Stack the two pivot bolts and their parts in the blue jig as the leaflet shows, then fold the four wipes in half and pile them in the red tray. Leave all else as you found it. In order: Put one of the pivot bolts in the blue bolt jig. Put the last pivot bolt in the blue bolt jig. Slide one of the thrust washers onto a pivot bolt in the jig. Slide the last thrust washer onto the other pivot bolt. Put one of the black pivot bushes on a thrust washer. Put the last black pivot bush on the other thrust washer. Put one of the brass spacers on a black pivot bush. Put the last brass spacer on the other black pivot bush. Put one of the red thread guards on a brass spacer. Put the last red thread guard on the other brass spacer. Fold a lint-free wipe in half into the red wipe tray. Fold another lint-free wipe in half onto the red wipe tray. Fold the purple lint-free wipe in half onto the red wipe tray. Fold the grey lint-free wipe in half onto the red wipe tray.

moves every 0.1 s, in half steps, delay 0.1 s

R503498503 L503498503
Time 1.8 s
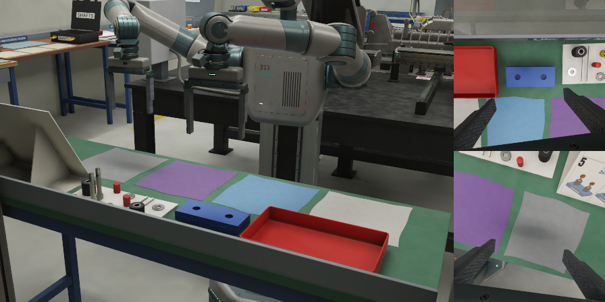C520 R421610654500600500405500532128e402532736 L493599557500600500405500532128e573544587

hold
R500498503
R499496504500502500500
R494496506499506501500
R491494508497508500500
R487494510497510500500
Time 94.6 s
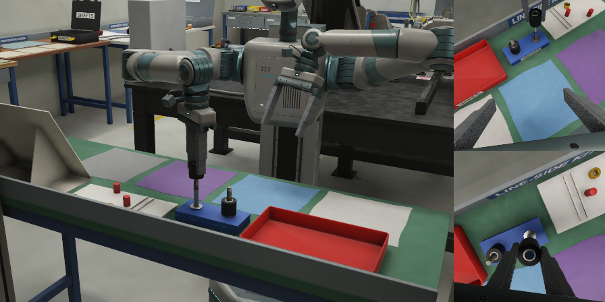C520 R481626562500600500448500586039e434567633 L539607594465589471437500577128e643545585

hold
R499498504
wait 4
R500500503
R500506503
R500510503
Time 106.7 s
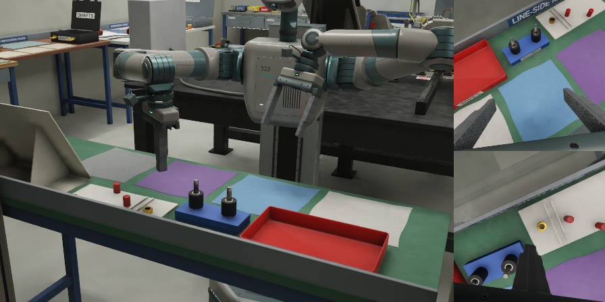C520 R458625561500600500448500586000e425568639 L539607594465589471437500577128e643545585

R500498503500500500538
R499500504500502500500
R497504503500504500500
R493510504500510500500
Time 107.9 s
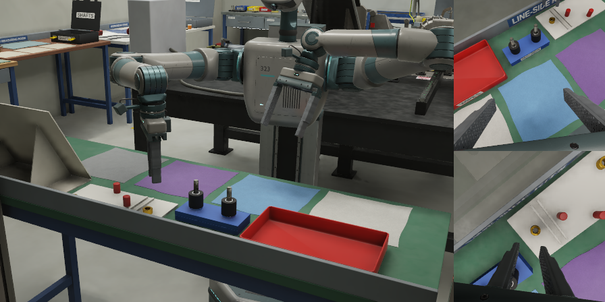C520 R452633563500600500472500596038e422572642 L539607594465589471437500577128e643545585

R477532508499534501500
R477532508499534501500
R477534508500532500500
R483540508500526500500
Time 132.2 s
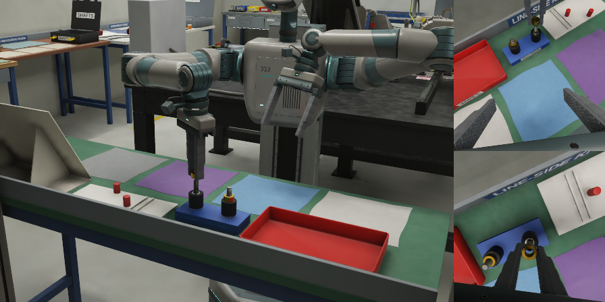C520 R481630562500600500448500586027e433570633 L539607594465589471437500577128e643545585

R499510504
R497512503
R499512501
R500512503
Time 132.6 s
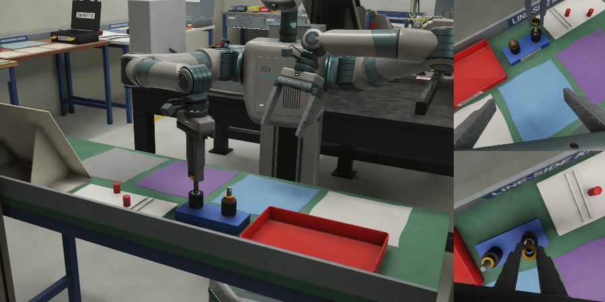C520 R480632562500600500448500586027e433571633 L539607594465589471437500577128e643545585

R500512503
R500514503
R500516503
R500520503
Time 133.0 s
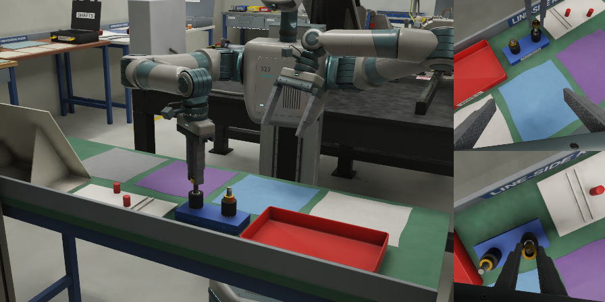C520 R480634563500600500448500586027e433572633 L539607594465589471437500577128e643545585

R500526503
R500528503
R500526503
R500522503
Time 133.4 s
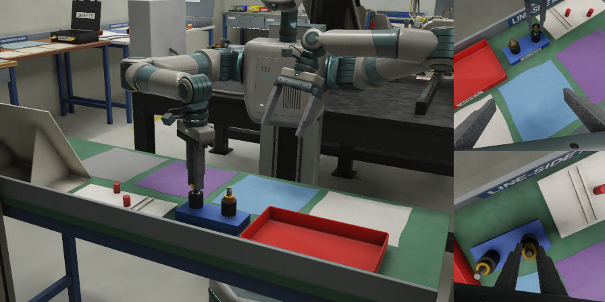C520 R480638563500600500448500586027e432574633 L539607594465589471437500577128e643545585

R500514503
R499510501
R499506501
hold
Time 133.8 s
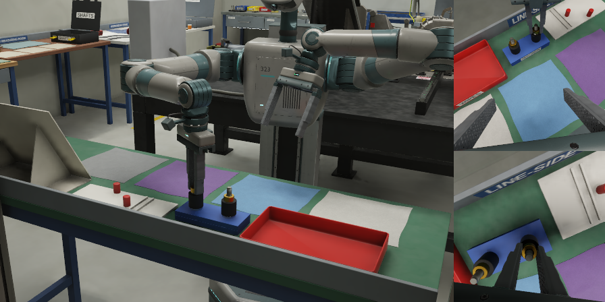C520 R480641563500600500448500586027e432576633 L539607594465589471437500577128e643545585

R500502503
hold
hold
hold
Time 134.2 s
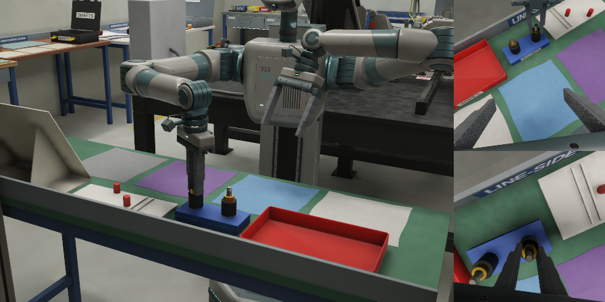C520 R480642563500600500448500586027e432577633 L539607594465589471437500577128e643545585

R500498503500500500510
R500498503500500500509
hold
hold
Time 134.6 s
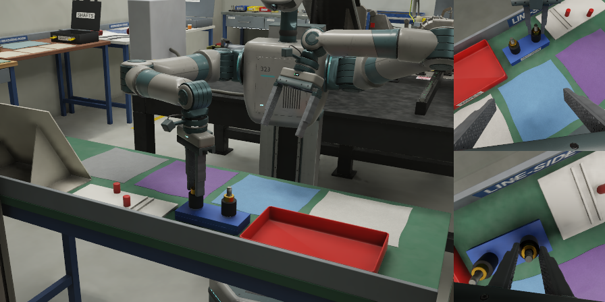C520 R480642563500600500448500586036e432577633 L539607594465589471437500577128e643545585

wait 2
R501490501
R500478503
R500458503
R497440503
R487430504
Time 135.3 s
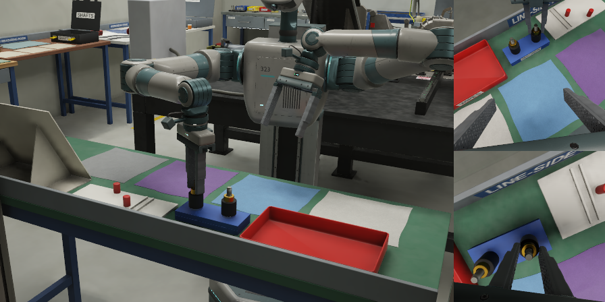C520 R480639563500600500448500586036e432575633 L539607594465589471437500577128e643545585

R474430508
R449444514
R426462519
R405482526
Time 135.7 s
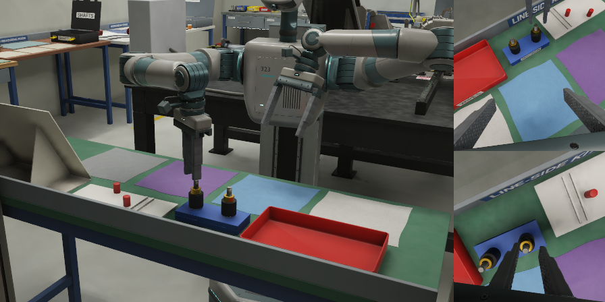C520 R477629563500600500448500586036e431570635 L539607594465589471437500577128e643545585

R394498529
R390512530
R388522532
R390526530500500503500
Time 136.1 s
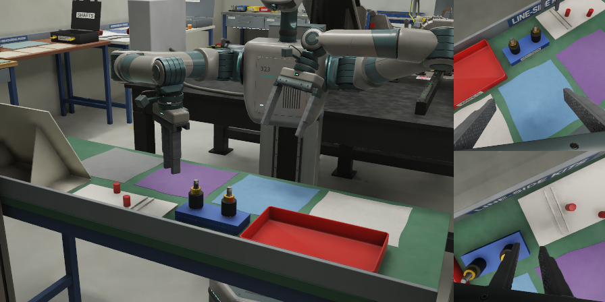C520 R462628567501600500448500586036e422570642 L539607594465589471437500577128e643545585

R391530532
R391530532
R394532532e459514549
R404540528500500500500
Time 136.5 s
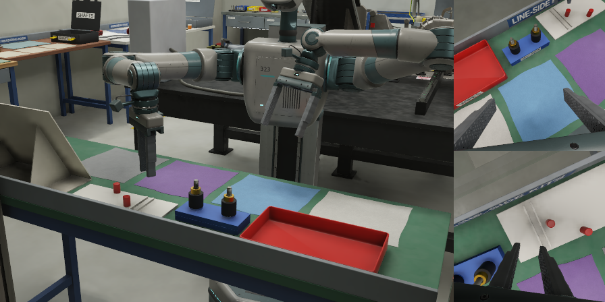C520 R445632571500600500448500585036e414573651 L539607594465589471437500577128e643545585

R424550522
R450562515
R474566508
R489556506
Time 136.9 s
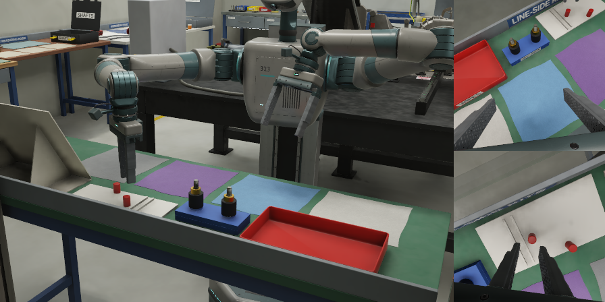C520 R431640575500600500448500585036e409576657 L539607595465589471437500577128e643545585

R497542503
R500524503
hold
hold
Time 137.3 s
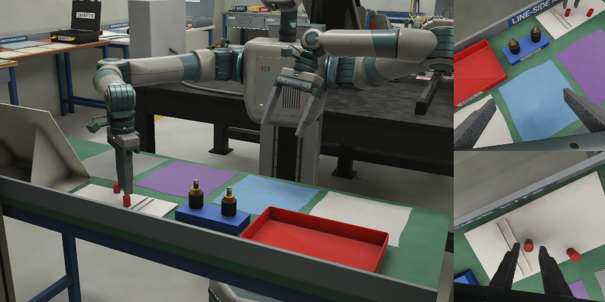C520 R430648575500600500448500585036e408580658 L539607594465589471437500577128e643545585

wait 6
R503498500
hold
hold
R503504503500500500495
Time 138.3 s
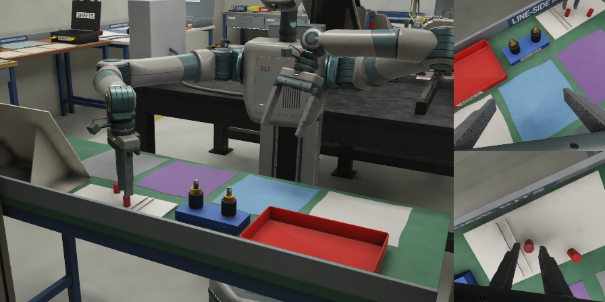C520 R430648575500600500448500585036e408581658 L539607594465589471437500577128e643545585

R503510503
R503518503
R501524501
R501528501
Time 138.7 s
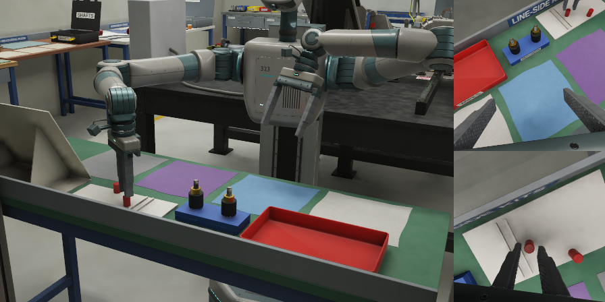C520 R430650575500600500448500585031e408581658 L539607594465589471437500577128e643545585

R501530501
R501526501
R501522501
R501514501
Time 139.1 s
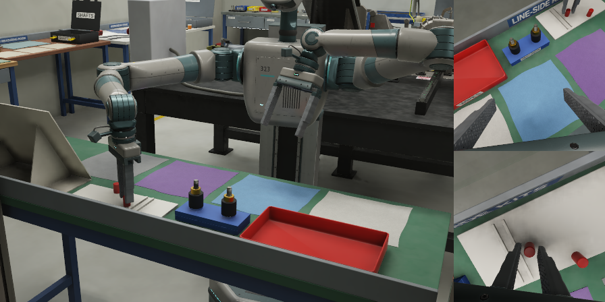C520 R430654575500600500448500585031e408584658 L539607594465589471437500577128e643545585

hold
hold
hold
hold
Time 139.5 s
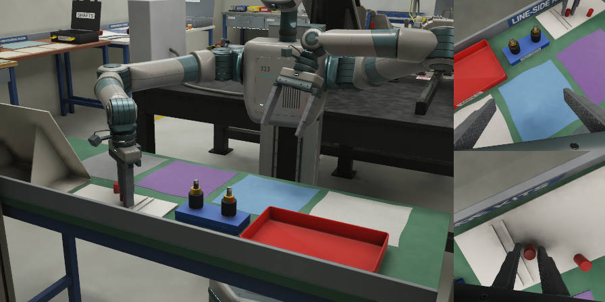C520 R430656575500600500448500585031e408585658 L539607594465589471437500577128e643545585

R500498503500500500469
hold
hold
hold
hold
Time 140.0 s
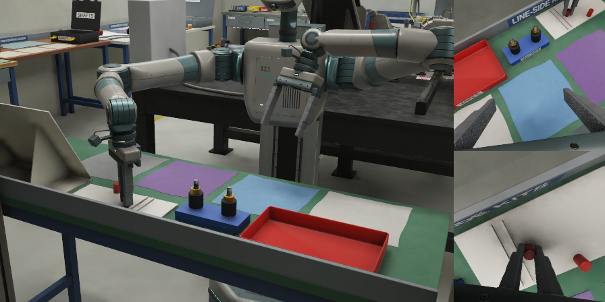C520 R430656575500600500448500585020e408585658 L539607594465589471437500577128e643545585

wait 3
R501496501
hold
R501492501
R501490501
R501488501
R501484501
R501480501
